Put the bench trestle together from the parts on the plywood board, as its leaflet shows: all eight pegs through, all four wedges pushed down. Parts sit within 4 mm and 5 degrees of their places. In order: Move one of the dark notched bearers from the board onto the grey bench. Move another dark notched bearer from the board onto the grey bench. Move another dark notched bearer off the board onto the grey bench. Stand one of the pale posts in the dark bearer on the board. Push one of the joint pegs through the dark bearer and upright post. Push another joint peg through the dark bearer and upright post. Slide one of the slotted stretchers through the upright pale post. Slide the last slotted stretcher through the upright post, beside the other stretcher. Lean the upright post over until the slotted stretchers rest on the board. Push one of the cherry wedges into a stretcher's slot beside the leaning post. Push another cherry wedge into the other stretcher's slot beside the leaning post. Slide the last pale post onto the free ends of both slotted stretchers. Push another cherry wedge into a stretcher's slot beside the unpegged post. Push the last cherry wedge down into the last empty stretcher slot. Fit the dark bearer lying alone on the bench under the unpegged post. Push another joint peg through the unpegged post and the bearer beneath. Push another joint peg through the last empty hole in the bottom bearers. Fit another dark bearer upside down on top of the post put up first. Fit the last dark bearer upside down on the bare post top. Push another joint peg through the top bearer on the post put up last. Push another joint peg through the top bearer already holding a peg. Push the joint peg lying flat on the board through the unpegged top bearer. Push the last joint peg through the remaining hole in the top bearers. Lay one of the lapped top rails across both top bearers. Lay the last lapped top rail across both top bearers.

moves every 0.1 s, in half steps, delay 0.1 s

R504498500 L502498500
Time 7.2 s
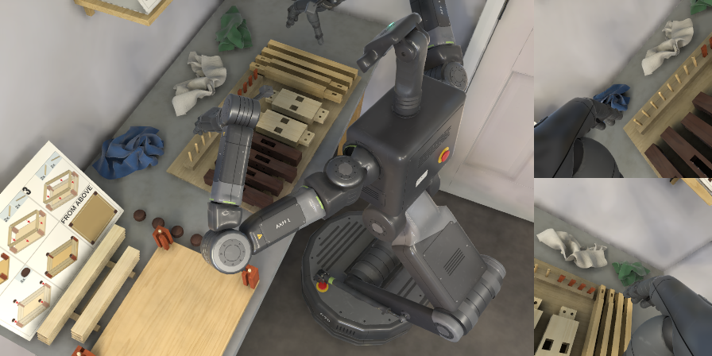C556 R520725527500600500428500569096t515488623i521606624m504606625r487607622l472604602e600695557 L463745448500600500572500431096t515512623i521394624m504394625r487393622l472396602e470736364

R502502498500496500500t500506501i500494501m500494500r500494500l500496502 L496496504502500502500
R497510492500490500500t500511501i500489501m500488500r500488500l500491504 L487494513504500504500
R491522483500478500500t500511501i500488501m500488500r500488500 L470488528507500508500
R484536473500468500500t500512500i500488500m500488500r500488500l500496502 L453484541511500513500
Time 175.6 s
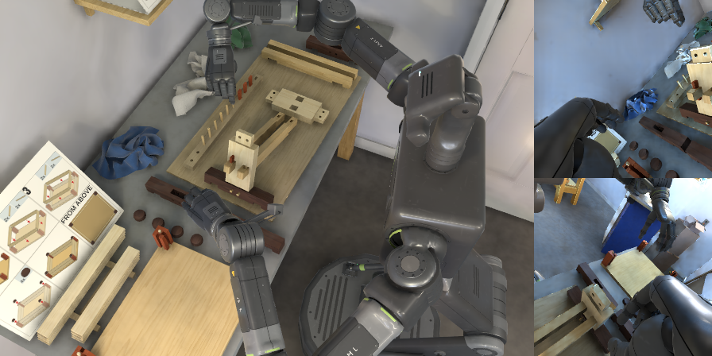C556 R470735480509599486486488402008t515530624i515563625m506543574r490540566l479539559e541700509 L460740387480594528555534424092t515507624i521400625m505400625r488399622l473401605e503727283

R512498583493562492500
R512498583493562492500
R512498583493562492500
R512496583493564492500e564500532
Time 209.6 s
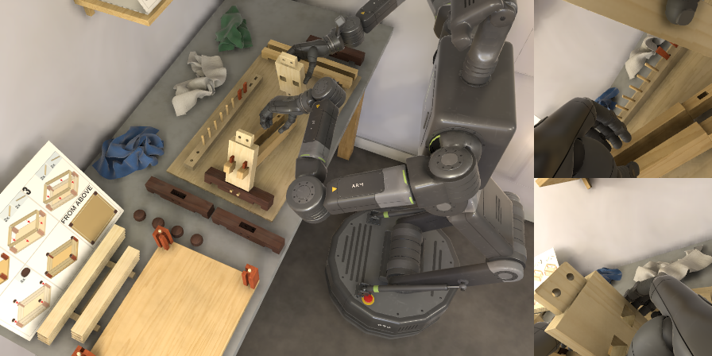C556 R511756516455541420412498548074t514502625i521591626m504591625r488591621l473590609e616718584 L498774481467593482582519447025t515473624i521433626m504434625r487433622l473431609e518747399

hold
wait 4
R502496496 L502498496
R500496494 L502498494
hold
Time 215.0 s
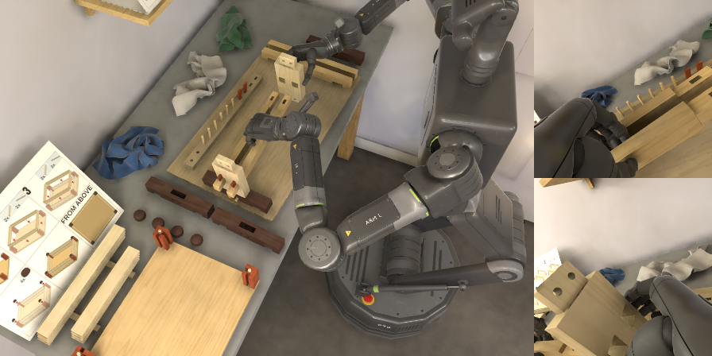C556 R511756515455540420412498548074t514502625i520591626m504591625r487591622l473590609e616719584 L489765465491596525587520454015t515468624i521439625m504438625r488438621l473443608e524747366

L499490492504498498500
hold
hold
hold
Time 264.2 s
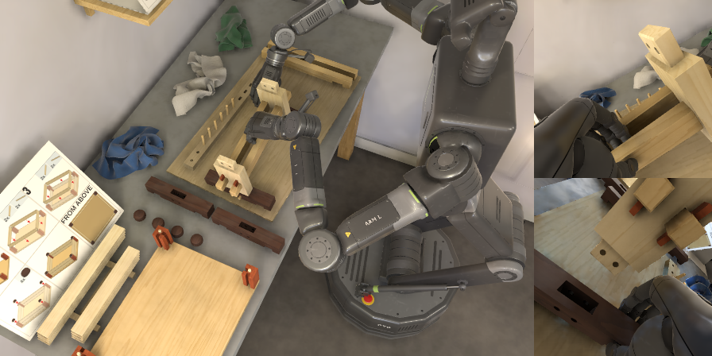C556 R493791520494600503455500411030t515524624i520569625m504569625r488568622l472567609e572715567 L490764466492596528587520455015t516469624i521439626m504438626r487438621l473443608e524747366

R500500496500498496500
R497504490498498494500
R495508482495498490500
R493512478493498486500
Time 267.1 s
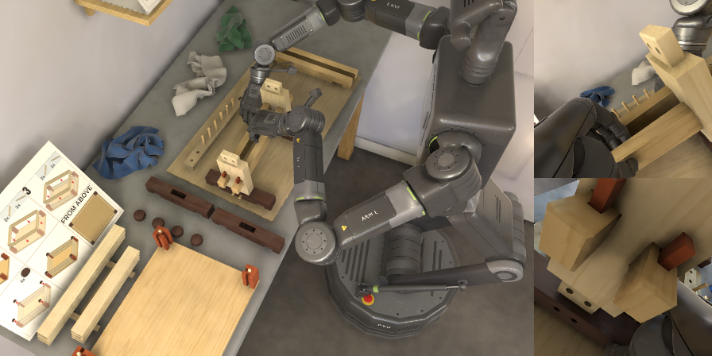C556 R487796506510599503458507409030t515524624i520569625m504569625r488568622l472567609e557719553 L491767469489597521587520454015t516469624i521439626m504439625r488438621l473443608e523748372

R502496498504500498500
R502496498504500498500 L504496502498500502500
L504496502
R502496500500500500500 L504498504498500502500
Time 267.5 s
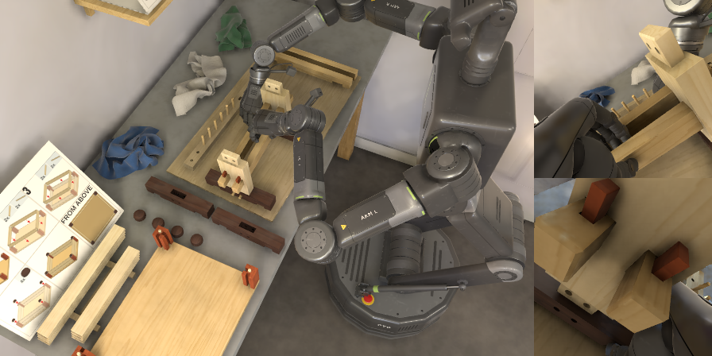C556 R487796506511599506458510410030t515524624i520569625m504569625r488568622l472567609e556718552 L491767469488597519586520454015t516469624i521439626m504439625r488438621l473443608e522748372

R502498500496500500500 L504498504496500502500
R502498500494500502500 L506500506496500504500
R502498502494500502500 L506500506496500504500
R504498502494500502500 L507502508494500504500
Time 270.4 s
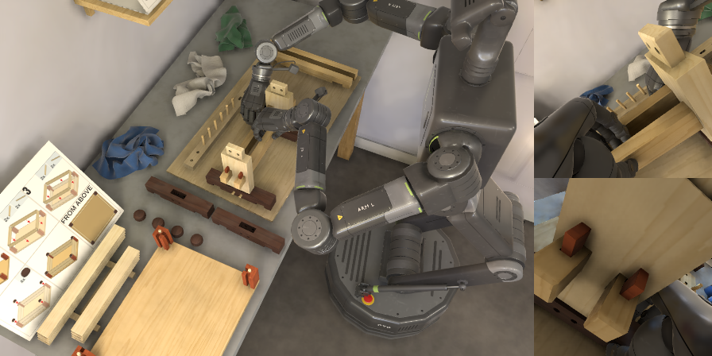C556 R487796507506600496458499409030t514524624i521569626m504569625r487568621l471567610e560722556 L493772473483598510585519452015t515469624i521439625m504439625r488438621l473443608e521748379

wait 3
R502498498500500502500t499525492i500487496m501494498r501497499l501498499 L502500500t501481493i499511496m500505498r500501500
Rt499510498i500495499m500498499r500499500l501499500 Lt500492498i500504499m500502499
Rt500499500i500501500m500501500r500501500l500501500 Lt500501500i500499500m500499500r500499500
Rl500501500 Lt500501500l500498500
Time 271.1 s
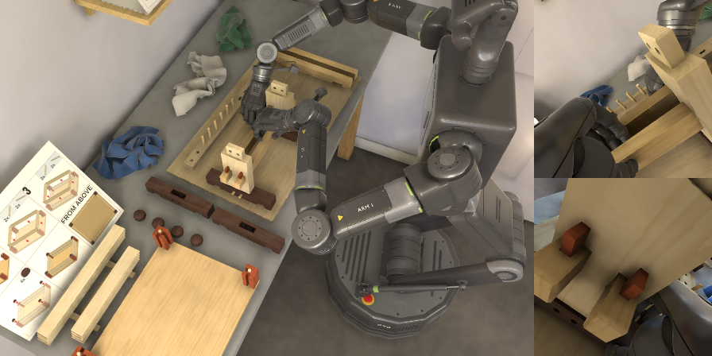C556 R487796507505600496458499409033t514522625i521570626m504570625r487569621l472568610e560722556 L493772473483598510585520452017t515470624i521438626m504438625r488438621l473443608e521748379

Rt500499500i500502500m500502500r500502500l500502500 Lt500501500i500498500m500498500r500498500l500497500
Rt500499500i500502500m500503500r500503500l500503500 Lt500501500i500498500m500497500r500497500l500497500
Rt500495500i500505500m500505500r500505500l500506500 Lt500503500i500495500m500494500r500495500l500494500
Rt500494499i500505500m500506500r500506500l500510500 Lm500493501r500497500l500491501
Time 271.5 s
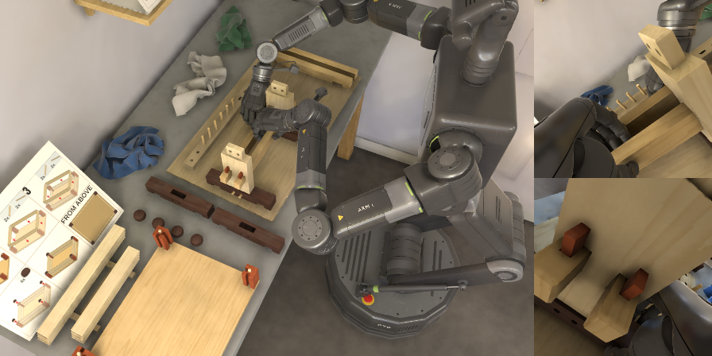C556 R487796507505600496458499409037t514520625i521572626m504572625r487571621l472570609e560722556 L493772473483598510585520452020t515472625i521436626m504438625r488435621l473440608e521748379

Rt500496500m500503500l501508500 Lm500492501r500498500l499492501
Rt501500500
Lt500499500m500494501l500498500
hold
Lm501494502
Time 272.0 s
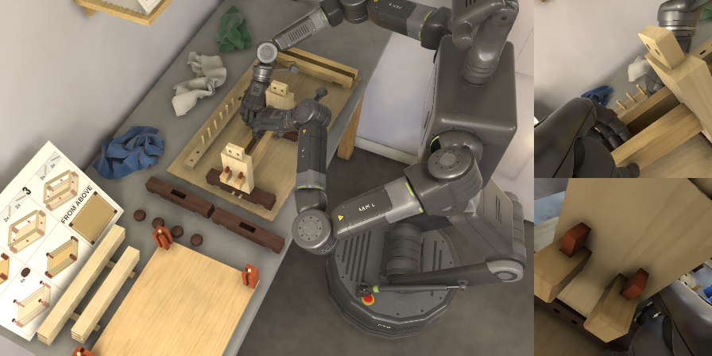C556 R487796507505600496458499409044t515517624i521577626m504576625r487577621l473579610e560722556 L493772473483598510585520452026t515474625i521432626m504433624r488432621l473430609e521748379

R502496500 L500498500
R502494500 L500496500
R500486500 L500486500
R500474500 L502474500
R498456500e500474504 L504456498m499496501
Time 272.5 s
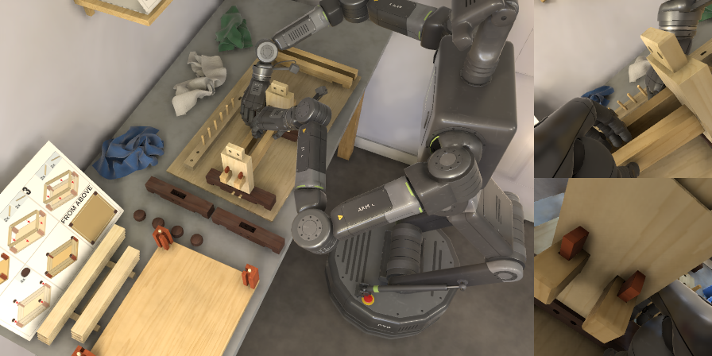C556 R486794507505600496458498409044t515517624i521577626m504576625r487577621l473579610e560721556 L493769473483598510585520452028t515474625i521432626m505428626r488432621l473430609e520747379

R494442502e498468502 L512446497m499502500
R478428505e489466491 L530446492m499504499
R460420509e480470477 L549456487m500504499
R445408512e465470460 L569470479
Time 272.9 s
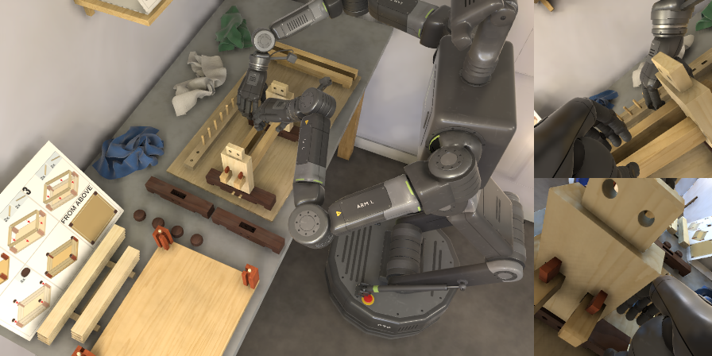C556 R482781508505600496458498409044t515517624i521577626m504576625r487577621l473579610e558715555 L498760472483598510585520452027t515473625i521432626m504431625r488432621l473430609e519744380

R439404514e460470449 L581484476m500501500
R443390514e460464445 L573494479m500501500
R459384511e469458450 L555498484
R484378505e486448473 L530498492
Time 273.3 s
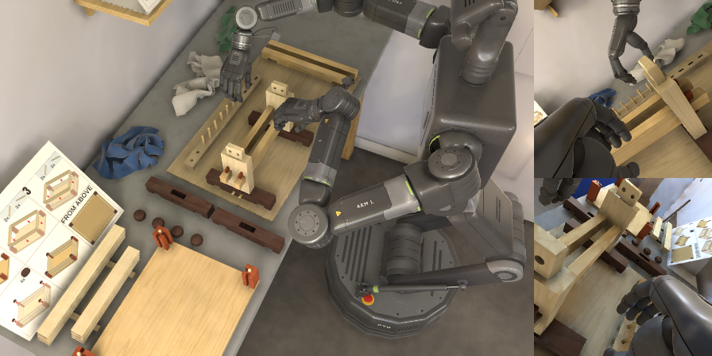C556 R471761511505600496458498409044t515517624i521577626m504576625r487577621l473579610e552708545 L511758468483598510585520452026t515473625i521432626m504433625r488432621l473430609e519744381

R508376497500500500500e504440494 L514498497
R534380492e525434520 Le500500500
R551388486e536436534
R565404486e549440543
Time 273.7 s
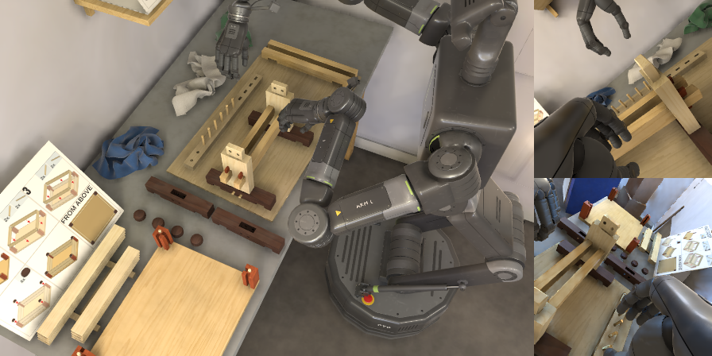C556 R476738510505600496458498409044t515517624i521577626m504576625r487577621l473579610e556695548 L513758468483598510585520452026t515473625i521432626m504433625r488432621l473430609e519745381

R565418484
R553442486
R537460487
R520478493
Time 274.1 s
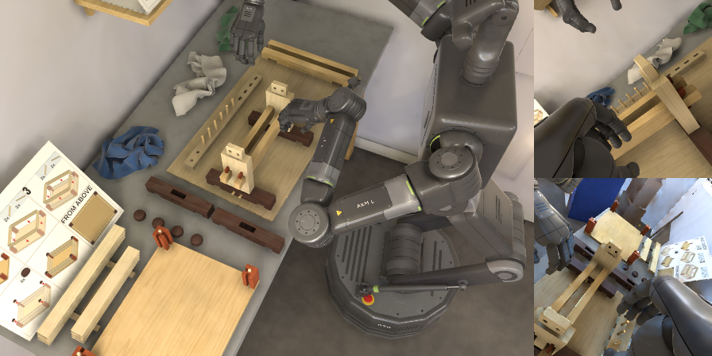C556 R486726507505600496458498409044t515517624i521577626m504576625r487577621l473579610e564687555 L513758468483598510585520452026t515473625i521432626m504433625r488432621l473430609e519745381

hold
hold
hold
B501502504
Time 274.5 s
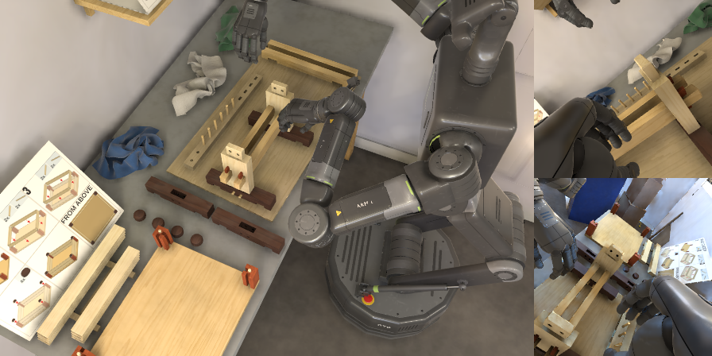C556 R487725507506600496458498409044t515517624i521577626m504576625r487577621l473579610e564687555 L513758468483598510585520452026t515473625i521432626m504433625r488432621l473430609e519744381

B504511516
B508523534
B512535551
B515541561
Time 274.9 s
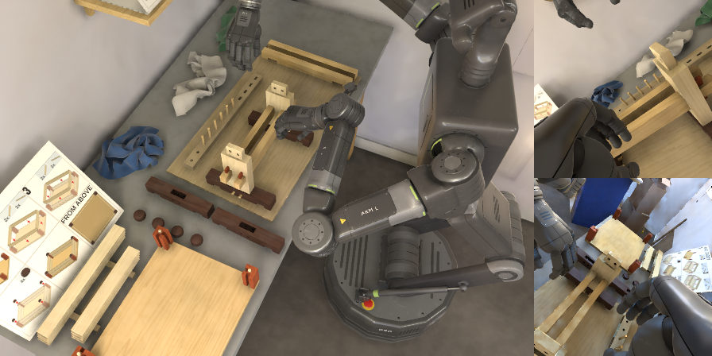C556 R478725490506600496466498406044t515517624i521577626m504576625r487577621l473579610e550687542 L507758453482598508589520459026t515473625i521432626m504433625r488432621l473430609e520744365

B515543563
B513539557
B510530545
B506517527
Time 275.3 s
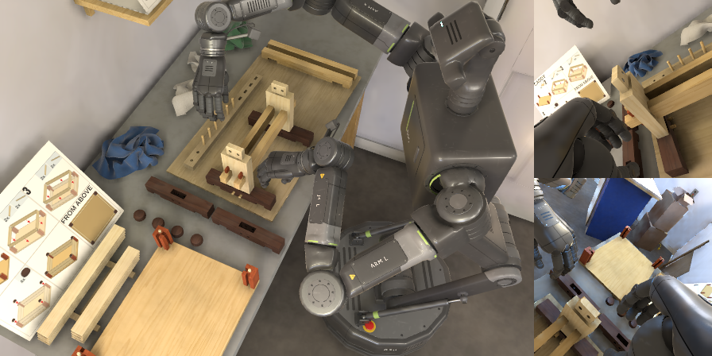C556 R463725450507600498482499402044t515517624i521577626m504576625r487577621l473579610e527687517 L498758419481598506595520475026t515473625i521432626m504433625r488432621l473430609e525744337

hold
hold
hold
hold
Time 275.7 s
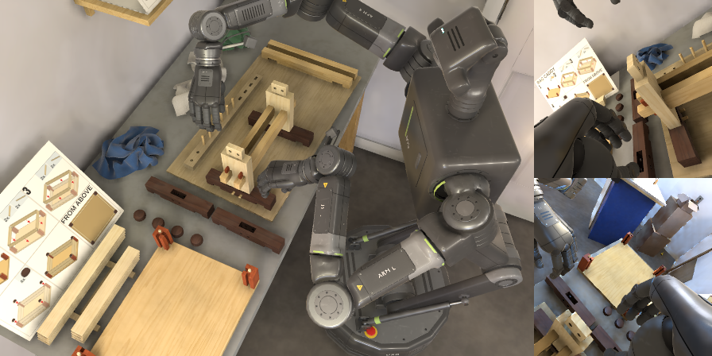C556 R463725449506600497483498401044t515517624i521577626m504576625r487577621l473579610e525687515 L498758418481598505595520476026t515473625i521432626m504433625r488432621l473430609e526744335

hold
hold
hold
hold
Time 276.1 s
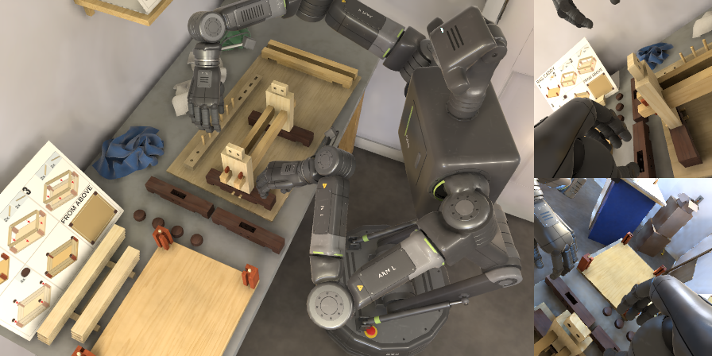C556 R462725447507600498484499401044t515517624i521577626m504576625r487577621l473579610e524687514 L498758417481598505595520476026t515473625i521432626m504433625r488432621l473430609e527744335

hold
hold
hold
Ri500501500
Rt500494501i499508501m500492497r501496499l500499500
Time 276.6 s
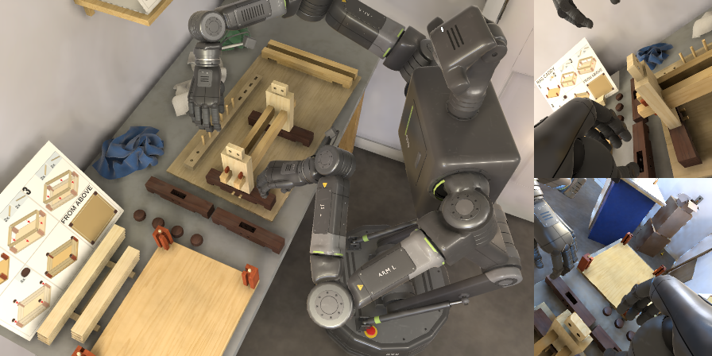C556 R462725448506600497484498401045t515517624i521577626m504576625r487577621l473579610e525687514 L498758417481598505595520476026t515473625i521432626m504433625r488432621l473430609e527744335

Rt500484501i497518501m501478482r501482489l502486497
Rt500476500i495523499m502470463r502464467l505468485
Rt500478498i495519497m502478460r502471455l506463463
Rm501491471r502486460l504477458
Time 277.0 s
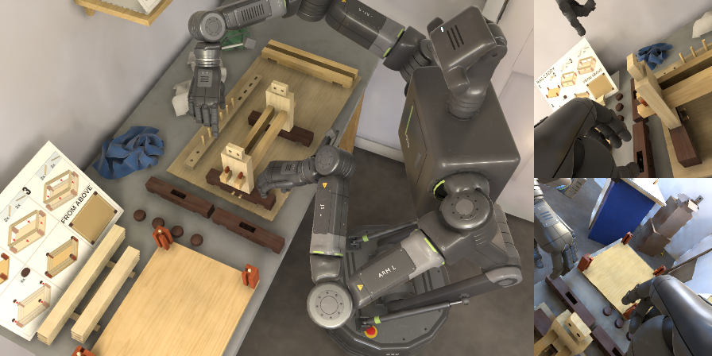C556 R462725448506600497484498401065t515493624i517601625m506545589r489542588l478545591e525687514 L498758417481598505595520476026t515473625i521432626m504433625r488432621l473430609e527744335

Rm500498489r501498479l501493472
Rm500500495
Rt500499500m500500497r500500498l501500498
Rl501500498
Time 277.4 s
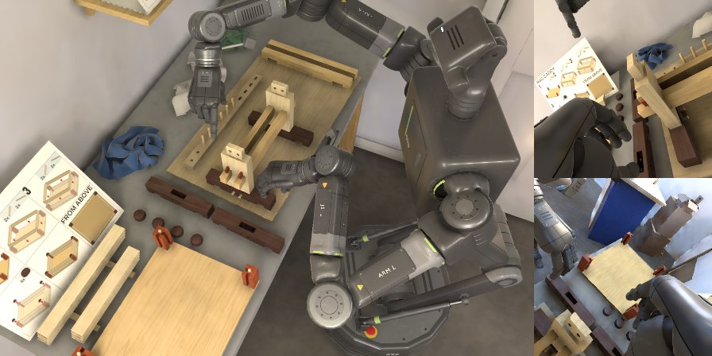C556 R462725448506600497484498401071t515488623i515605624m506543575r490540567l479538563e525687514 L498758417481598505595520476026t515473625i521432626m504433625r488432621l473430609e527744335

hold
R502500500t500503501i500498501l500501497
R498510506498496506500t500508501i500492501
R495524516499492512500t500513501i500488501
R486548535498484522500t500512500i500487500
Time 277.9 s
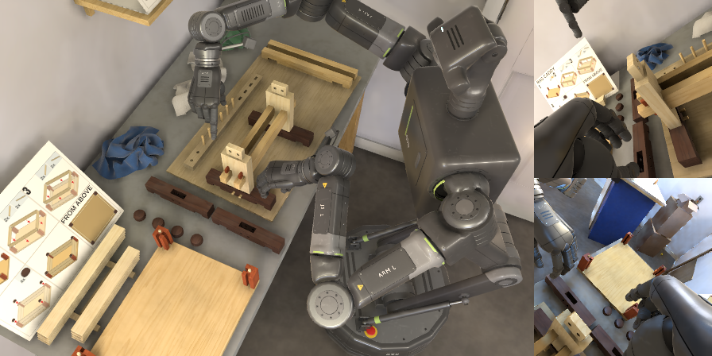C556 R462726448504600497485498401062t515494624i515598625m506543574r490540567l479539560e525689516 L498758417481598505595520476026t515473625i521432626m504433625r488432621l473430609e527744335

R479572550494476532500t500511500i500488500
R472594564493468543500t500512500i500488500e518568557
R469608570491466549500t500515500i500487500e522574557
R467612574491464551500t500512500i500488500
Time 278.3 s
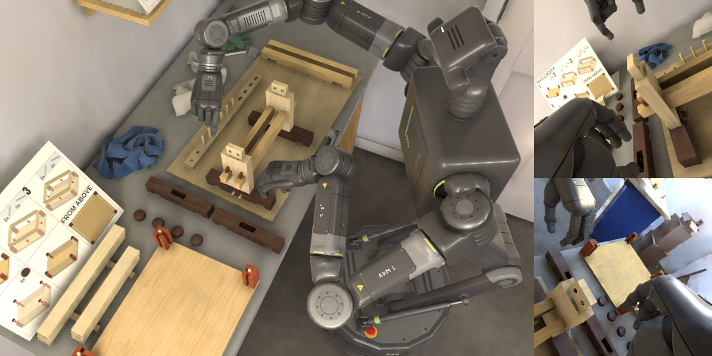C556 R456742458482598492504493400038t515509624i515582625m506543574r490540567l479539560e528701526 L498758417481598505595520476026t515473625i521432626m504433625r488432621l473430609e527745335

R467614574491464551500t500510500i500488500
R465614577493462551500t500509500i500489500
R467614574493464551500t500509500i500495500e513588513
R469606568493466549500t500502500e508580499
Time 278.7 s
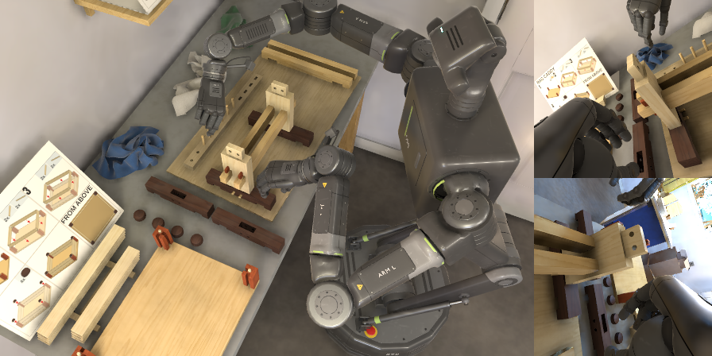C556 R449761471457588480527492404019t515522624i515569626m506543574r490540567l479539560e531715532 L498758417481598505595520476026t515473625i521432626m504433625r488432621l473430609e526745335

R470594562493470545500t501506499i501491498m500500499r500501499l500500499e501578486
R479570544496476534500t500501500i500498500m500501500e495568478
R486548531498484522500t500504499i500497499e494552476
R493522513499490512500t501514496i501489496m500500498r500500498l500500498
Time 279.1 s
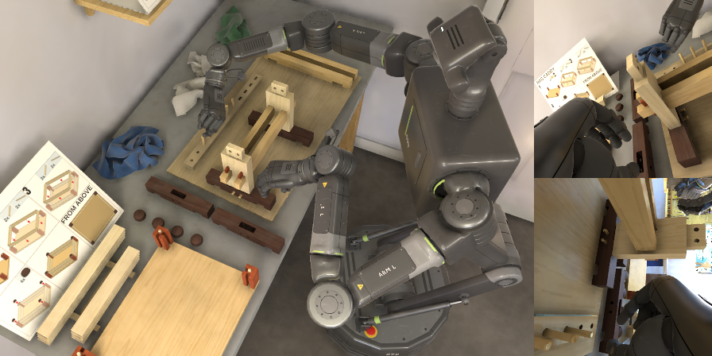C556 R442781484439570465549499413011t515528624i516563625m506544574r490541566l479539559e531732529 L498758417481598505595520476026t515473625i521432626m504433625r488432621l473430609e527744335

Rt499500500i499501500m500500501r500500501l500500501
R502498498t500505499i500496499m500500499r500500499l500500499
Rt499494502i499507502m500500501r500500501l500500501
hold
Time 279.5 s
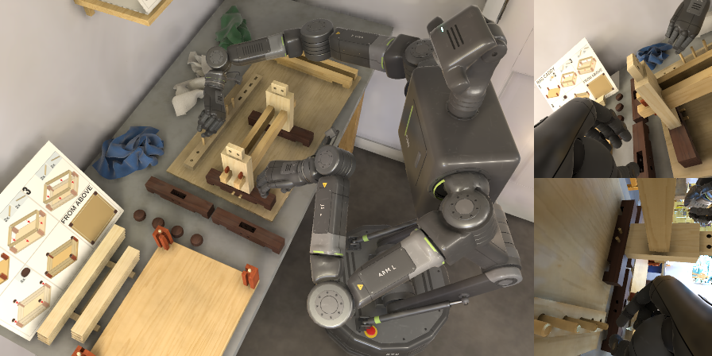C556 R441783485437568462551500414002t515534623i516558624m506544573r490541565l478539559e531733528 L498758417481598505595520476026t515473625i521432626m504433625r488432621l473430609e527744335

Ri499505502
hold
R500496496
hold
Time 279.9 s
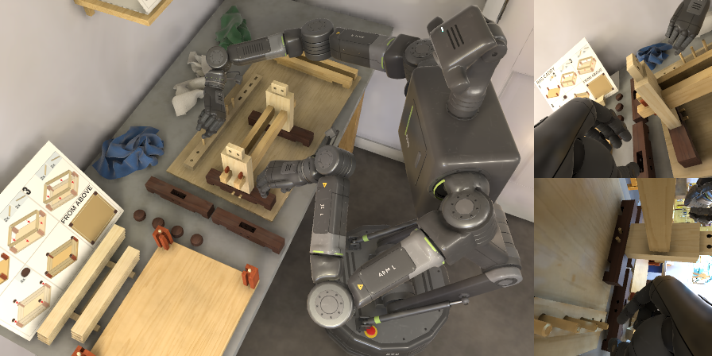C556 R441783485437568462551500414009t515529624i515564626m506544574r490540566l478539559e531733528 L498758417481598505595520476026t515473625i521432626m504433625r488432621l473430609e527744335

hold
hold
R502502498
R504508498
R504518498
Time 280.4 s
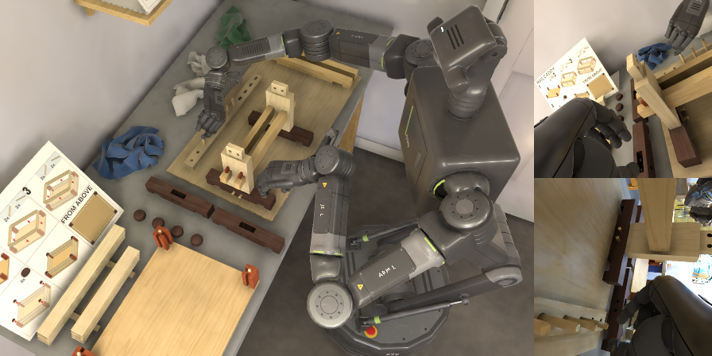C556 R441784485437568462551500414009t515529624i515564626m506544574r490540566l478539559e531734527 L498758417481598505595520476026t515473625i521432626m504433625r488432621l473430609e527744335

R504524498
R502522498
R502516498
R502506498
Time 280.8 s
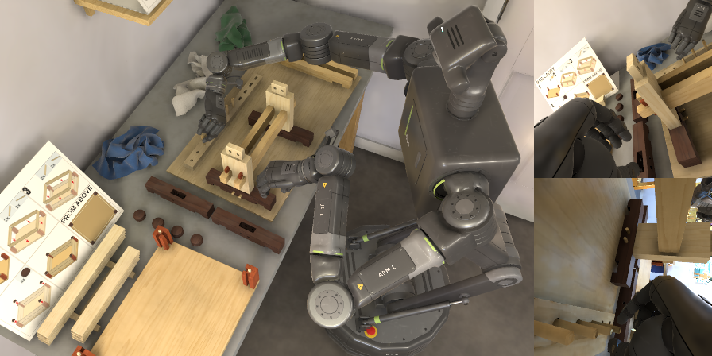C556 R441788485437568462551500414009t515529624i515564626m506544574r490540566l478539559e530736526 L498758417481598505595520476026t515473625i521432626m504433625r488432621l473430609e527744335

hold
hold
Rt500503500i500496500
Rt500505500i500494500
Ri501494500
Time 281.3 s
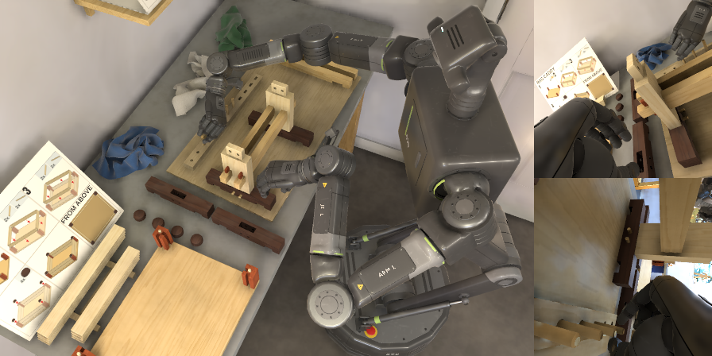C556 R441789485437568462551500414005t515532624i515561626m506544574r490540566l478539559e530736526 L498758417481598505595520476026t515473625i521432626m504433625r488432621l473430609e527744335

Rt500504500i501493500
Rt500504500i501494500
Rt500504500i501493499
Rt500501499i500496498
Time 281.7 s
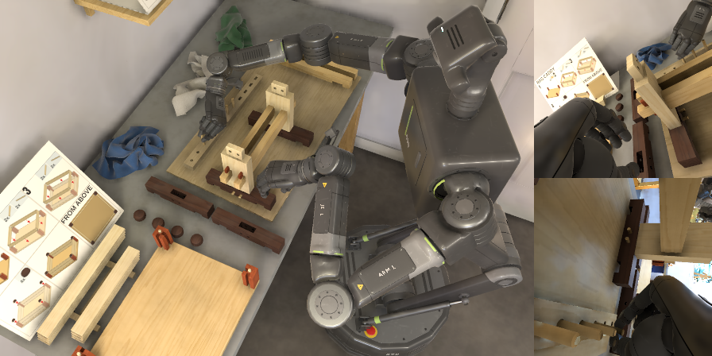C556 R441789485437568462551500414000t515535625i516555626m506544574r490540566l478539559e530736526 L498758417481598505595520476026t515473625i521432626m504433625r488432621l473430609e527744335

Rt501506498i501492497m500500498r500500499l501500499
Rt501509497i501491497m500500497r500500497l501500497
Rm500500497
Rt501509497m500500497r500500497l501500497
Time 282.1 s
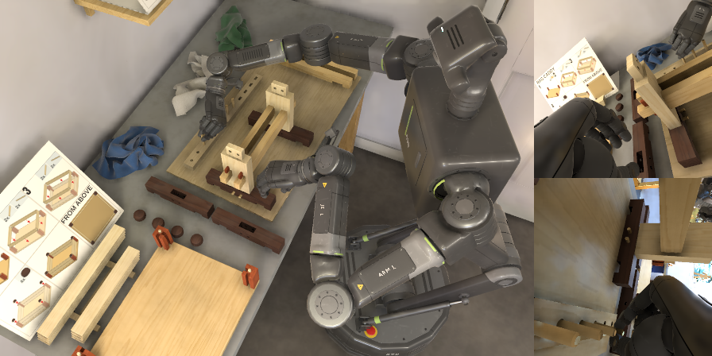C556 R441789485437568462551500414000t515535624i516554626m506544571r490540563l479539557e530736526 L498758417481598505595520476026t515473625i521432626m504433625r488432621l473430609e527744335

Rt501506498i501494498m500500497r500500497
Rt501504499i501496498m500500497l500500498
Rt500504499m500500497r500501498l500501499
R502494498m500500499 L500498494500504502500
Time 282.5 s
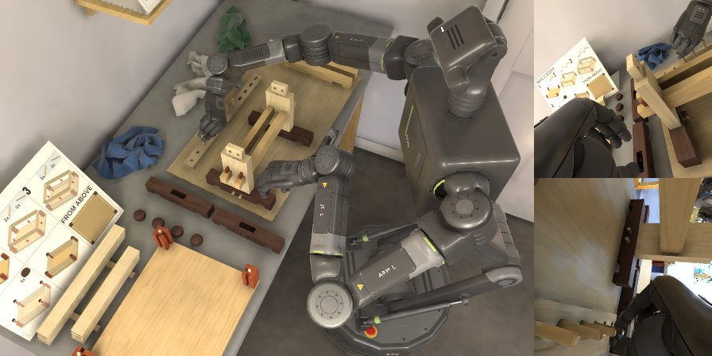C556 R441789485437568462551500414000t515535624i516554626m506544568r490540560l479540555e530736526 L498758417481598505595520476026t515473625i521432626m504433625r488432621l473430609e527744335

R502490498l500501500 L497498488500510502500
R502480500 L492498476502522506500
R502468500 L488498465503534510500
R502458500498502500500 L481498453503546512500
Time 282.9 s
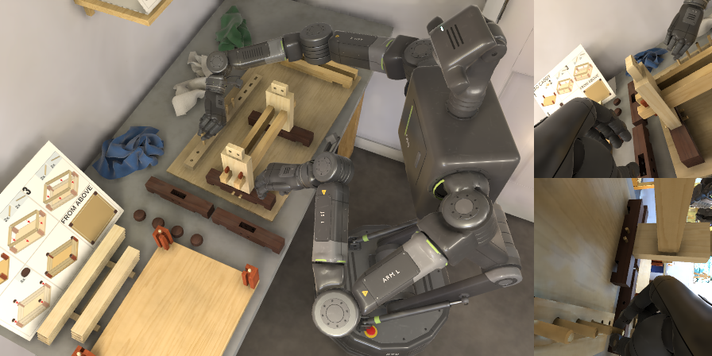C556 R441786485437568463551500414000t515535624i517554625m506544567r491541560l479540555e531735527 L496758414478597508590523464026t515473625i521432626m504433625r488432621l473430609e531744326

R502452502498504498500 L476500445503554514500
R503450514493510492500 L474498442505560516500
R504448524487518487500 L474498440507560516500
R504450536479528481500 L474498442507558516500
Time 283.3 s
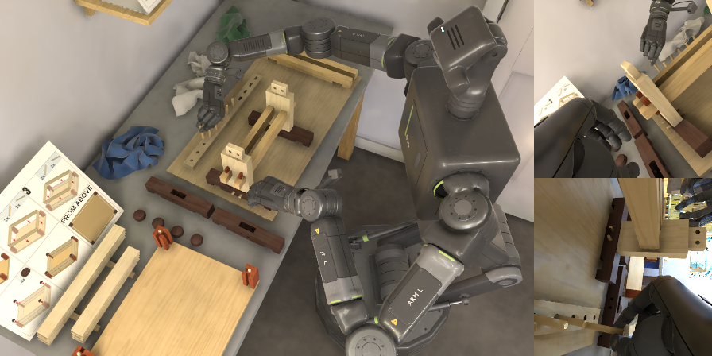C556 R441777487438569464545494411000t514535624i517554625m506544567r491541560l479540555e533732530 L491758404475595519568531433026t515473625i521432626m504433625r488432621l473430609e547739306

R503452542474532478500 L474498446505554516500e550450446
R505456546474534474500 L475496452505550514500
R503454550472538472500 L473496452505546514500
R506450554470542470500e534504532 L475498456505544512500
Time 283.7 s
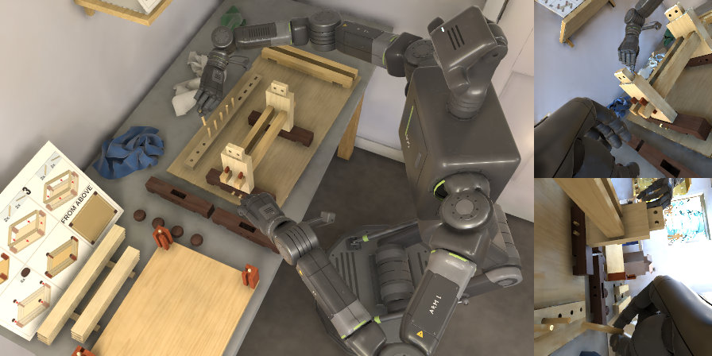C556 R442768496442574465521472406000t514535624i517554625m506544567r491541560l479540555e537730536 L486758394475592531538539416026t515473625i521432626m504433625r488432621l473430609e554732299

R506448558468544470500t502505499i500496499m500500501r499500501 L484498465503536510500
R506448558466546468500 L491498479503526508500
R504448560466546468500e536496530 L497496490502514504500
R506448558468544468500
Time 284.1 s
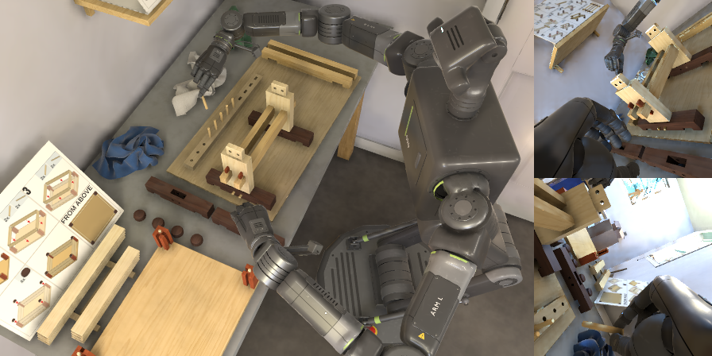C556 R442758508448578465484451414000t515536624i516554626m506544568r490541561l479541555e545730543 L483758389476590537519542411026t515473625i521432626m504433625r488432621l473430609e554734299

R506446558468544468500
R506446558468544468500
R506448556468544470500
R506448558468546470500
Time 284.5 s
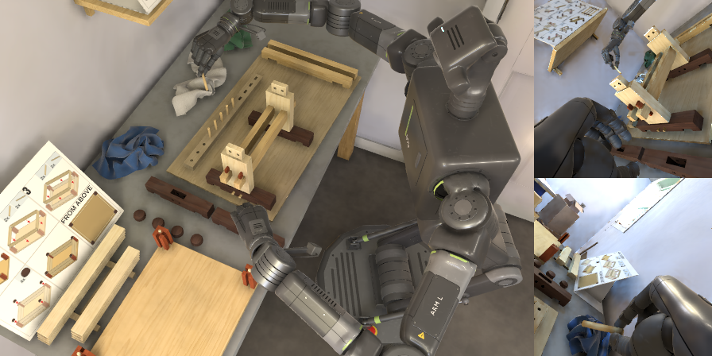C556 R443749519455581462450442436000t515536624i516554626m506544568r490541561l479541555e551727548 L483758389477590537519542411026t515473625i521432626m504433625r488432621l473430609e554734299

R510452555466546468500
R517460551466544468500
R529472542468544468500
R541482537468546468500
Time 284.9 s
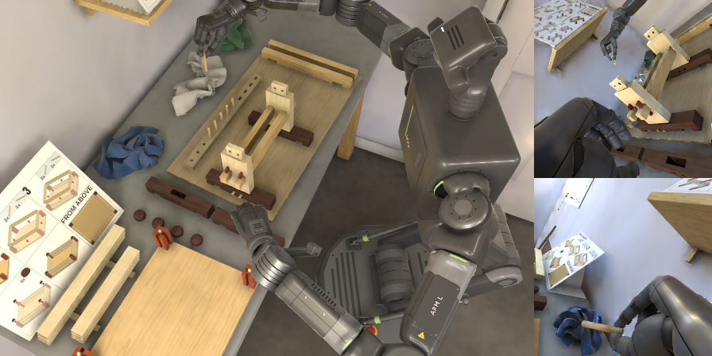C556 R446741529460581457422445469000t515536624i516554626m506544568r490541561l479541555e560721553 L483758389477590537519542411026t515473625i521432626m504433625r488432621l473430609e554734299

R550490533468546468500 L502498498
R554494530468544468500
R556496526468544468500t501506498i501494498m500500499r500500499
R556498526466544468500i501493498l500500499
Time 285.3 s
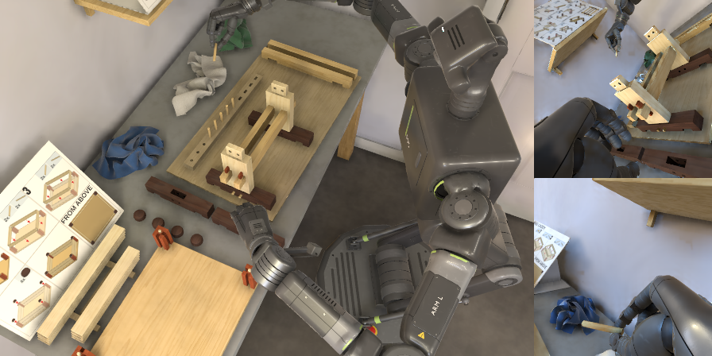C556 R456740536464579451408462506000t515536624i516554626m506544568r490541561l479541555e573716558 L483758389477590537519542411026t515473625i521432626m504433625r488432621l473430609e554734299

R556498526466544468500t501507498m500501498r500501498l500500498
R556500526466544468500t501508498i501492498m500500497r500501498
R558508520470542470500i501491497m500500497r500501498l500501498
R561522512474536474500m500501497r500501498
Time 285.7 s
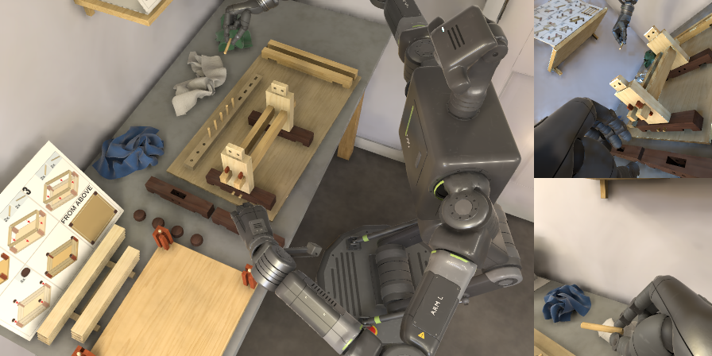C556 R467741541465575445409486539000t515536624i516554626m506544565r490542558l478541553e585714560 L483758389477590537519542411026t515473625i521432626m504433625r488432621l473430609e554734299

R566544496481526479500r500501498
R569566479487516487500t501507498i501494498
R574586463493508492500t501505499i501496499m500499501r500500501l501500500e560496502
R577598455t501504499i501497499m500499503r500499502l501499501
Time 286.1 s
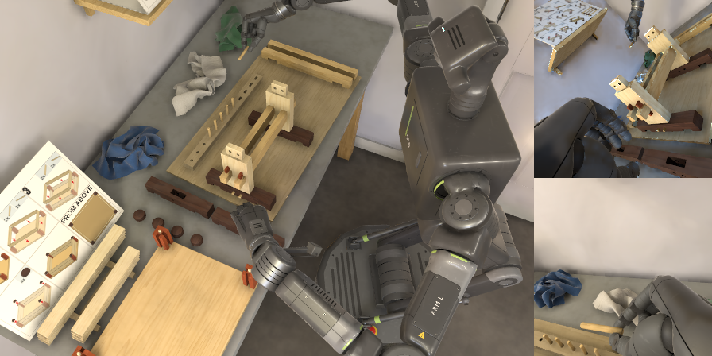C556 R481753538465574442414499552000t515536624i516554626m506545563r490543557l478542552e597712561 L483758389476590537519542411026t515473625i521432626m504433625r488432621l473430609e554734299

R579604451m500499503r500499502l501499502
R579608453t500504499m500500503r500499502
R573600453e534508496 Le500500500
R569592455e532528496
